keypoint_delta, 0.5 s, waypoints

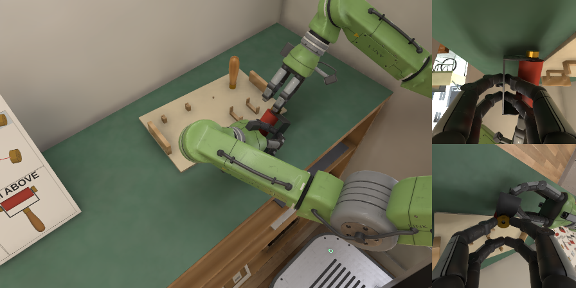R 148 595 581, -49 81 -33, -41 -54 -73, 18, tips 18 -18 146, 18 17 146, -18 6 142, -18 -5 142. L 148 649 507, 66 57 48, -58 -1 81, 0, tips 18 5 146, 18 -7 145, -18 -7 146, -18 6 146. Base. Camera 712, 1 80 60, 100 -1 0

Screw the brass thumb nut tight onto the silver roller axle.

R501501503497492486504507513t500517493i500477489m500489495r500511494 L500501500501499500501499500t500478487i501533478m501536474r501467478 B500500500
